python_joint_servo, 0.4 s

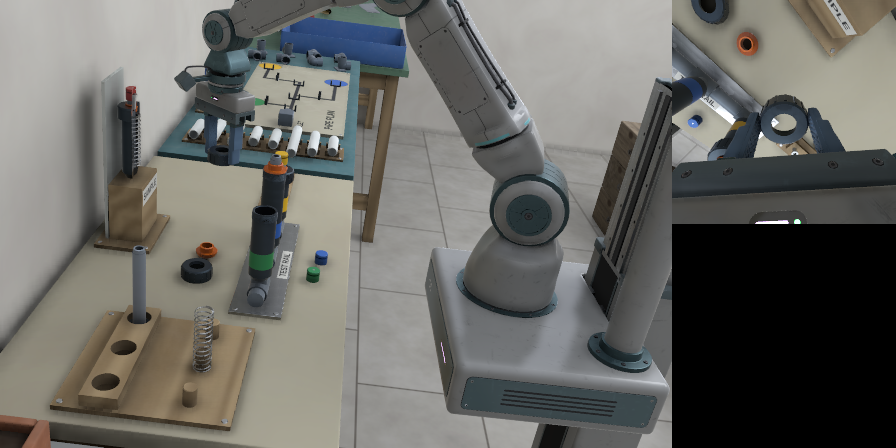R joints 14 34 -15 87 10 60 -83, 569 -233 983, 0 0 -100, 77 -63 0, 53. Torso joints 504. Camera 390 1003 1469, -3 -90 -44, -99 -2 12
arm.servo_j([0.245, 0.592, -0.270, 1.527, 0.176, 1.048, -1.443])
arm.gripper.move(0.053)
torso.move(0.504)

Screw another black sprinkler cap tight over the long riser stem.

arm.servo_j([0.220, 0.440, -0.234, 1.643, 0.116, 1.078, -1.682])
arm.gripper.move(0.047)
